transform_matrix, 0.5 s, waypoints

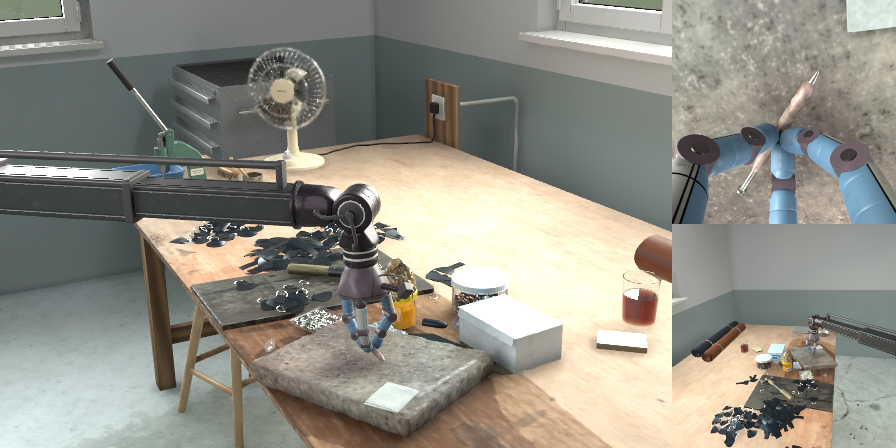R 819 -650 826, 4 -4 -100, -100 7 -4, 2, tips 0 -13 147, 5 3 147, -7 3 147. Camera 206 -1915 1520, 38 87 -32, 91 -41 -3
matrix: -0.076 -0.996 0.042 0.819 -0.996 0.074 -0.042 -0.650 0.039 -0.045 -0.998 0.826; gripper: 0.002; thumb: 0.000 -0.013 0.147; index: 0.005 0.003 0.147; middle: -0.007 0.003 0.147

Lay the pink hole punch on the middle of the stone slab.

matrix: -0.076 -0.996 0.041 0.819 -0.996 0.074 -0.043 -0.650 0.039 -0.044 -0.998 0.808; gripper: 0.000; thumb: 0.000 -0.009 0.145; index: -0.003 -0.001 0.142; middle: 0.000 0.000 0.143
